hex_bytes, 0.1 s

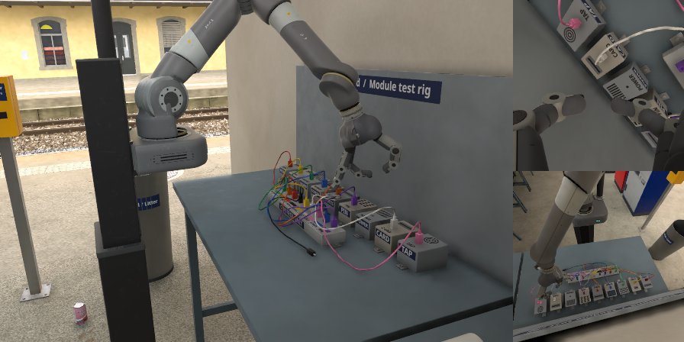R 328 338 1090, 42 91 -3, -82 39 41, 30, tips 0 -28 158, 30 123 158, 0 26 160, -30 125 157. Base. Camera 554, -1 28 96, 100 3 0

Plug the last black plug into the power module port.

8838767E87EC76A8AACD3800800800800800800800800800800800800800800800
